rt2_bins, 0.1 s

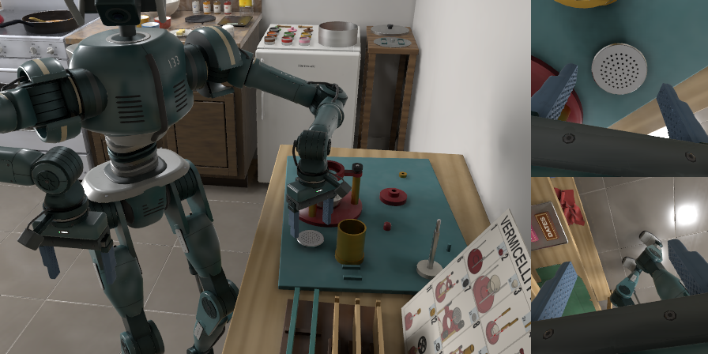R 404 -312 1013, 0 -1 -100, -72 -69 1, 96. L 454 199 914, 0 0 -100, -9 -100 0, 84. Base. Camera 1151 -480 1608, -68 53 -50, 62 78 -1

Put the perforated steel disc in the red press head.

0 128 128 128 128 128 128 33 129 128 121 128 128 128 60 128 128 128
